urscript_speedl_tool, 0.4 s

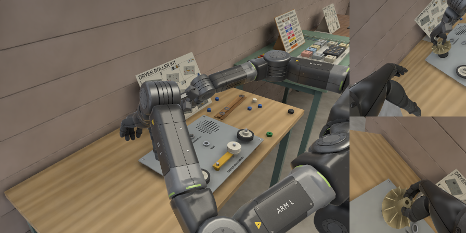R -6 625 919, 0 100 0, -92 0 40, 21, tips 15 28 124, 23 65 125, 6 64 125, -10 43 56, -22 42 51. L -80 470 617, 0 100 0, 58 0 -82, 96, tips 15 12 123, 21 -106 124, 4 -106 125, -13 -107 122, -28 -104 102. Base. Camera 774, 0 52 85, 100 1 0

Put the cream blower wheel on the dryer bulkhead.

speedl(in_tool([0.005, -0.009, 0.011, 0.00, 0.00, 0.00]), a=5) # right
rq_move(237) # right
set_thumb([0.000, 0.000, 0.000]) # right
set_index([0.000, 0.000, 0.000]) # right
set_middle([0.000, 0.000, 0.000]) # right
set_ring([0.000, 0.000, 0.000]) # right
set_little([0.000, 0.000, 0.000]) # right
speedl(in_tool([0.000, 0.000, 0.000, 0.00, 0.00, 0.00]), a=5) # left
rq_move(0) # left
set_thumb([0.000, 0.000, 0.000]) # left
set_index([0.000, 0.000, 0.000]) # left
set_middle([0.000, 0.000, 0.000]) # left
set_ring([0.000, 0.000, 0.000]) # left
set_little([0.000, 0.000, 0.000]) # left
set_base([0.000, 0.000, 0.000])
